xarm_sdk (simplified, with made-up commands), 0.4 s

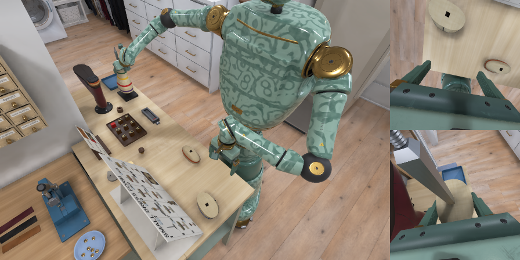R 321 -770 1000, 0 -71 -70, -100 -1 0, 70. L 327 102 960, 6 0 -100, 2 -100 0, 110. Base. Camera 745 415 1722, -44 -51 -74, -76 65 0
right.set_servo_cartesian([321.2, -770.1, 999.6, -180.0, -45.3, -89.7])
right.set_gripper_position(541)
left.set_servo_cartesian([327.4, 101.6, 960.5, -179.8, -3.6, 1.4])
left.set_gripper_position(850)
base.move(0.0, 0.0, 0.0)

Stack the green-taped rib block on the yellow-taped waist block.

right.set_servo_cartesian([321.6, -770.4, 999.3, -180.0, -44.8, -89.7])
right.set_gripper_position(665)
left.set_servo_cartesian([327.5, 101.3, 960.4, -179.8, -3.6, 1.4])
base.move(-0.1, 0.2, 0.0)
